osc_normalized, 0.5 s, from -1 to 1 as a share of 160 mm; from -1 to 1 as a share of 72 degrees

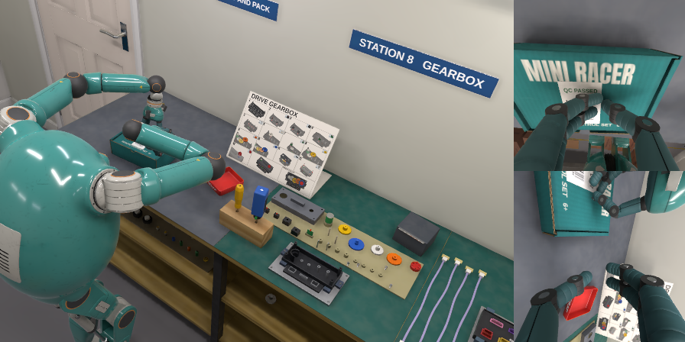R 478 -4 169, 73 4 -68, 66 18 73, 19, tips 0 -19 145, 12 17 147, -12 17 147. L 534 141 92, -23 -3 -97, 8 -100 1, 1, tips 0 11 146, 12 -3 144, -12 -10 147. Base. Camera -579 -1009 1273, 67 38 -64, 55 -83 9

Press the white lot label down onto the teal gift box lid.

[0.000, 0.000, 0.000, 0.000, 0.000, 0.000, 0.16, 0.000, -0.092, 0.000, 0.000, 0.091, 0.002, 0.000, 0.095, 0.000, -0.053, 0.201, 0.343, 0.000, 0.000, 0.000, 0.34, 0.000, 0.099, -0.008, 0.000, -0.063, -0.018, 0.000, -0.098, 0.000, 0.000, 0.000, 0.000]
